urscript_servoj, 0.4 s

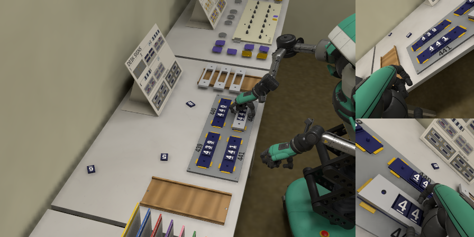R joints 87 45 -86 119 39 -89 88, 517 -112 796, -1 -1 -100, 97 -24 -1, 31, tips 15 15 110, 15 78 110, 6 45 62, -10 42 56, -22 41 51. L joints 97 103 -81 135 80 -56 22, 433 321 891, 0 -1 -100, -97 24 0, 30, tips 16 -16 107, 16 -78 108, 6 -43 74, -10 -40 66, -21 -39 60. Torso joints 161. Base. Camera 755 1489 2023, 3 -79 -62, -100 -4 0
servoj([1.5137, 0.7830, -1.4976, 2.0765, 0.6892, -1.5459, 1.5427]) # right
rq_move(173) # right
set_thumb([0.015, 0.015, 0.110]) # right
set_index([0.015, 0.078, 0.110]) # right
set_middle([0.006, 0.045, 0.062]) # right
set_ring([-0.010, 0.042, 0.056]) # right
set_little([-0.022, 0.041, 0.051]) # right
servoj([1.6982, 1.7895, -1.4138, 2.3514, 1.4004, -0.9773, 0.3916]) # left
rq_move(176) # left
set_thumb([0.016, -0.016, 0.107]) # left
set_index([0.016, -0.078, 0.108]) # left
set_middle([0.006, -0.043, 0.074]) # left
set_ring([-0.010, -0.040, 0.066]) # left
set_little([-0.021, -0.039, 0.060]) # left
set_torso([0.161])
set_base([0.000, 0.000, 0.0000])

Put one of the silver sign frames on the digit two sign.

servoj([1.5137, 0.7829, -1.4946, 2.0769, 0.6905, -1.5466, 1.5412]) # right
rq_move(171) # right
set_thumb([0.015, 0.014, 0.112]) # right
set_index([0.015, 0.079, 0.112]) # right
set_little([-0.021, 0.040, 0.052]) # right
set_thumb([0.016, -0.015, 0.107]) # left
set_middle([0.007, -0.044, 0.074]) # left
set_ring([-0.010, -0.040, 0.065]) # left
set_little([-0.021, -0.039, 0.059]) # left
set_base([0.000, 0.000, -0.0001])
